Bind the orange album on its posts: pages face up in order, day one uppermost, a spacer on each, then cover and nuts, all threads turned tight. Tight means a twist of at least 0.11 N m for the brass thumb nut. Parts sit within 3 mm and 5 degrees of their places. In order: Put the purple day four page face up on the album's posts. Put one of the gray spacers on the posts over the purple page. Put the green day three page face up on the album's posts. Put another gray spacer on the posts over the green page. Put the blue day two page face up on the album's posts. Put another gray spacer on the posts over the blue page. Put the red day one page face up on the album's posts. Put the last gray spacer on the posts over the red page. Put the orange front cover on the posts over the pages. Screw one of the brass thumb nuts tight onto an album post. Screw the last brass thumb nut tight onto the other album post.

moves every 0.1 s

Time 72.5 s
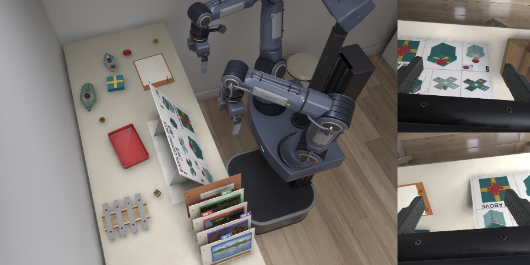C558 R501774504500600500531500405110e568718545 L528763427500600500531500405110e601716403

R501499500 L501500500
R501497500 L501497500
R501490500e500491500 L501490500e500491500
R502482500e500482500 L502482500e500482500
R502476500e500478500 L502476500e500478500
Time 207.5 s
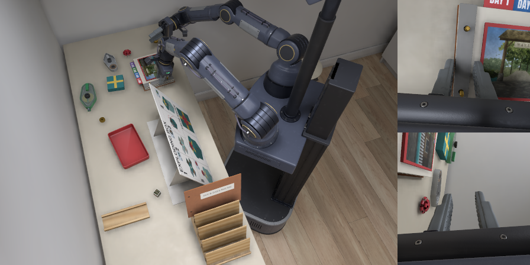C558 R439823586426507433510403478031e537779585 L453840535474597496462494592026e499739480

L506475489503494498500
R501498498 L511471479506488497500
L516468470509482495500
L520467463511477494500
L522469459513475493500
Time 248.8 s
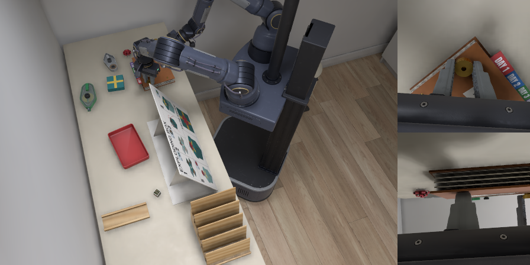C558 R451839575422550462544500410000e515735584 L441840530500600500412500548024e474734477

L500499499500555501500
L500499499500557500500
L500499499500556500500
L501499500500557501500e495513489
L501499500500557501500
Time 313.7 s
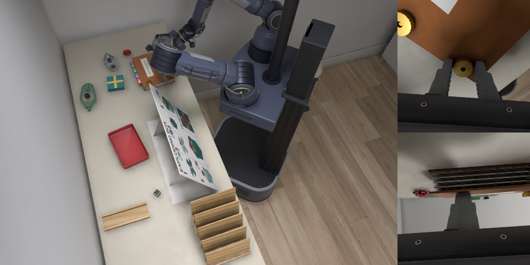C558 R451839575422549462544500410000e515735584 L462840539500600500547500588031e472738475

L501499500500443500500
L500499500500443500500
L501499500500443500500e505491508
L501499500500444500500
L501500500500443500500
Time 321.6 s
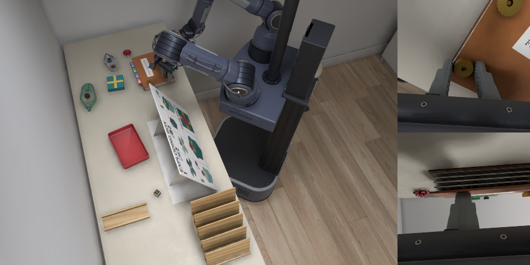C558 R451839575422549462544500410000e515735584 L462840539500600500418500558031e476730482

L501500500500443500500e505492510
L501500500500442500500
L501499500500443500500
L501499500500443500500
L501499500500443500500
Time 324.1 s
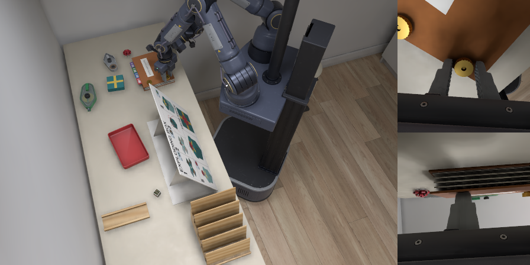C558 R451839575422549462544500410000e515735584 L462840539500600500561500579031e503716526

L500499500500504500500
L500499500500510500500e500500501
L501500500500528500500
L501500500500545501493
L501500500500552500500
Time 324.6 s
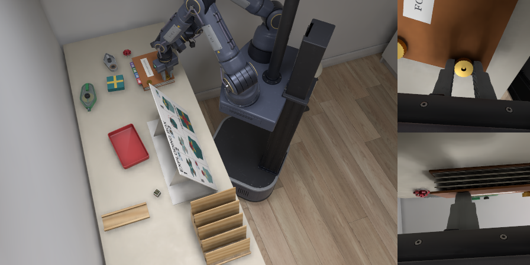C558 R451839575422549462544500410000e515735584 L462840539500600500588500548024e501715523

L501500500500553500500
L501500500500553500500
L501500500500553500500
L501499500501554499500
L501499500501553499500
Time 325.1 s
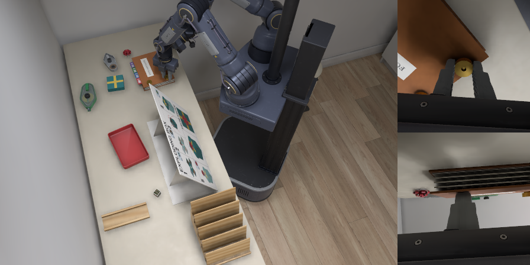C558 R451839575422549462544500410000e515735584 L462840539500600500587500450023e495715513

L501499500500554500500
L501499500500554500500
L501499500500554500500
L501499500500554500500
L501499500500554500500
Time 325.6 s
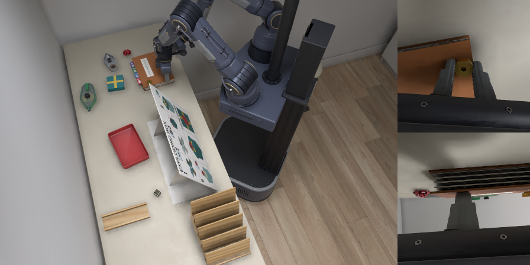C558 R451839575422549462544500410000e515735584 L462840539500600500502500400023e489717504

L501499500500553500500
L501499500500554500500
L501499500500553500500e488508482
L501499500500553500500
L501499500500553500500
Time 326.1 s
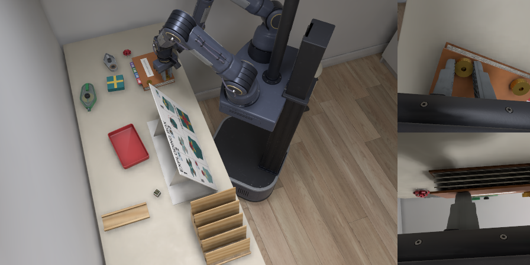C558 R451839575422550462544500410000e515735584 L462840539500600500416500446023e484721495

L502499501500554500500
L502499501500553500500
L502499501500554499500
L502499500500550499500
L501499500500531500500
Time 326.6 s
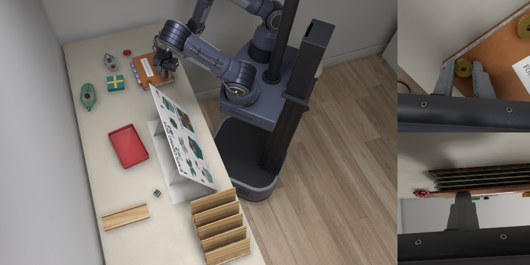C558 R451839575422550462544500410000e515735584 L462841539500600500408500540023e480725488

L501499500500512500500
hold
hold
L501499501500522500500
L502499500500539500500
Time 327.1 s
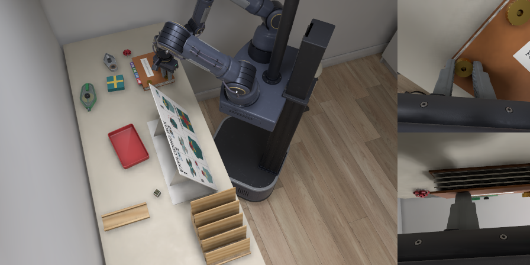C558 R451839575422550462544500410000e515735584 L462841539500600499420500560023e479726487

L501499500500529500500
L501499500500510500500
hold
hold
R502503500500500499540 L501499501500501500511
hold
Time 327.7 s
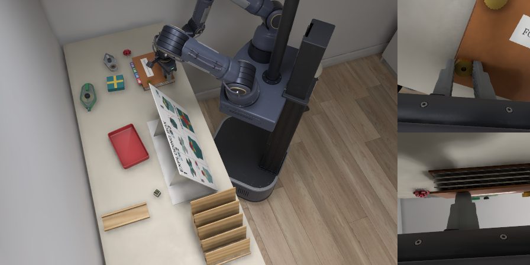C558 R451839575422549462544500410000e515735584 L462841539500600499438500579023e478727485

hold
hold
hold
hold
hold
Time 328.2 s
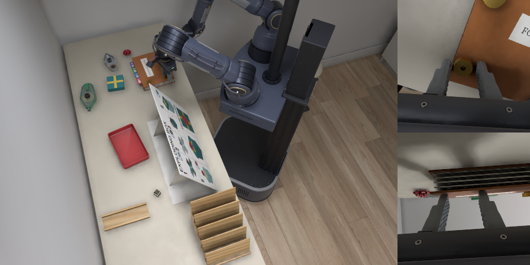C558 R451839575422549462544500410040e515735584 L462840539500600500439500579034e478727485

hold
R502501500 L501497499
R502498500e501498493 L501494499
R502491501e504494488 L502487500
R502482501e509487490 L503478499
R504473504 L507470498
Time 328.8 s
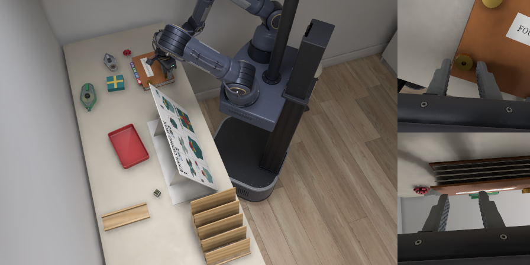C558 R451835576422550462544500410040e517732581 L462835539500600500438500579034e481724483

R506468509 L511466496
R507466513 L514465494
R508466515 L515467493
R507474513 L514475494
R505482510 L510483496
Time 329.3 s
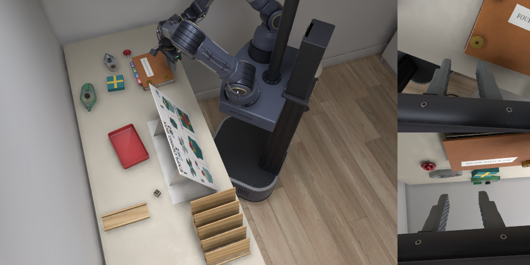C558 R454818582422550462544500410040e529719585 L469817536500600500439500579034e493714476

R503491505 L505492498
L502497499
R501499500
hold
hold
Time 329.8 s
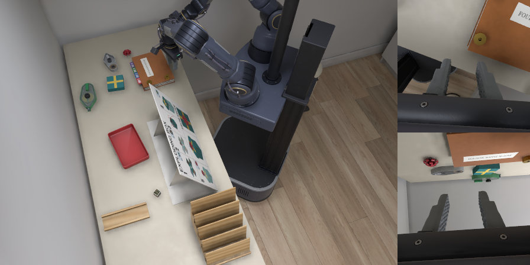C558 R455816583422550462544500410040e531717586 L470815535500600500439500579034e495713475

hold
hold
hold
hold
hold
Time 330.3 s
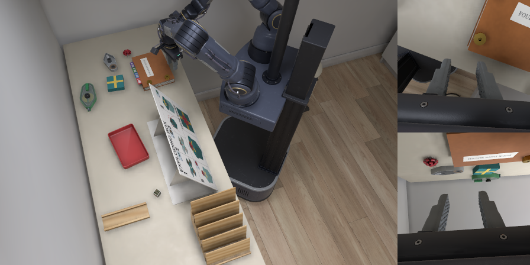C558 R455816583422550462544500410040e531717586 L470815535500600500439500579034e495713475

done
